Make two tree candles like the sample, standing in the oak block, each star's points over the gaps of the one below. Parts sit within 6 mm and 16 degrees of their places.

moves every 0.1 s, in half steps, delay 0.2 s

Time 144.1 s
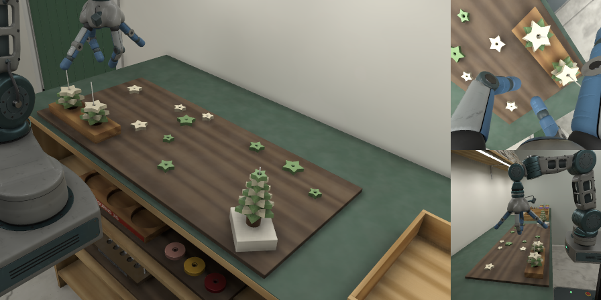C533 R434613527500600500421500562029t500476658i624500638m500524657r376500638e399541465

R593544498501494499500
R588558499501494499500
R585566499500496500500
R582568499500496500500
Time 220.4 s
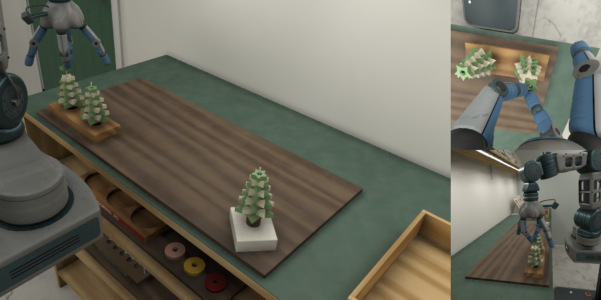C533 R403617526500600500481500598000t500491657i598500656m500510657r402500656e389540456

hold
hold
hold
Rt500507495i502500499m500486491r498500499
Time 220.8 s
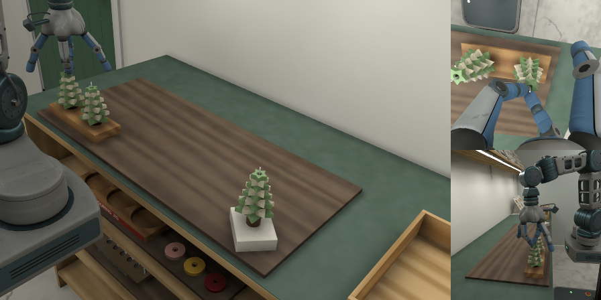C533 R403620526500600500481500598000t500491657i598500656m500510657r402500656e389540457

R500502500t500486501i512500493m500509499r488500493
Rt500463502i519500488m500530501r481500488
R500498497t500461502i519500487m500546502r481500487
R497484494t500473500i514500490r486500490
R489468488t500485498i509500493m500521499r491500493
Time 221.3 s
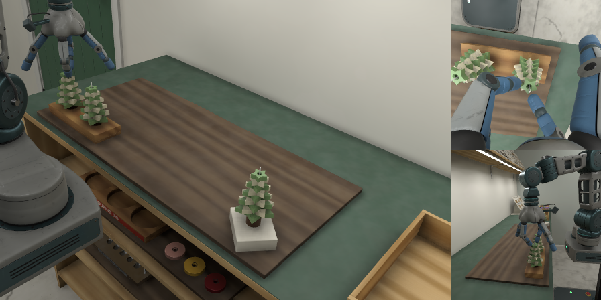C533 R403619526500600500481500598066t500456659i616500644m500541659r383500644e389540457

R476450476i506500495r494500495
R464436462
R460430455
R461434457
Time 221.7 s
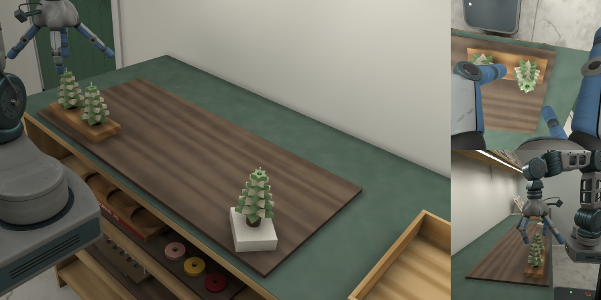C533 R398610521500600500481500598089t500446657i624500639m500554658r376500639e387539450

R471448466e483502468
R480464477
R489480488
hold
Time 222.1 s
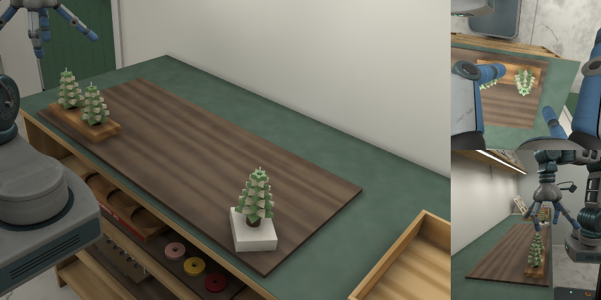C533 R392598513500600501481499598090t500445657i624500638m500554658r376500638e383540442

hold
hold
hold
hold
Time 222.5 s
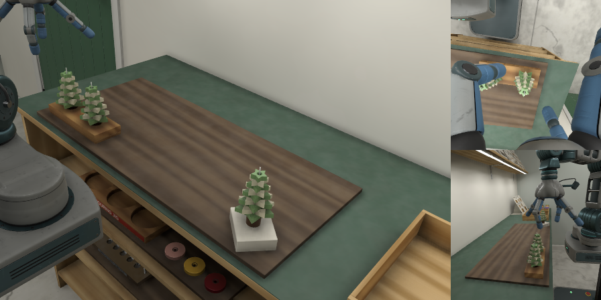C533 R391597513500600500481500598090t500445657i624500638m500554658r376500638e383540442

hold
hold
hold
hold
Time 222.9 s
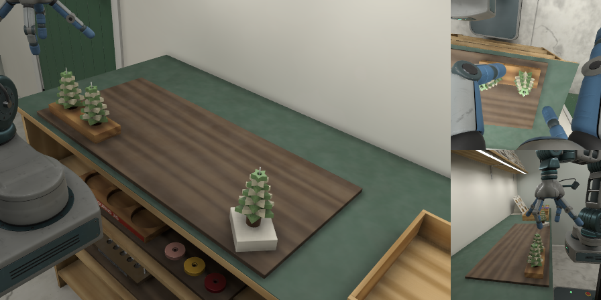C533 R391597513500600500481500598090t500445657i624500638m500554658r376500638e383540442

hold
hold
hold
hold
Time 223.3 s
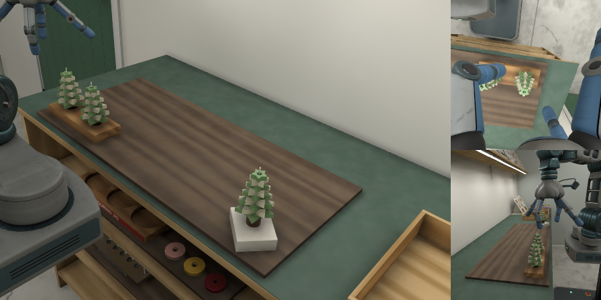C533 R391597513500600500481500598090t500445657i624500638m500554658r376500638e383540442

done
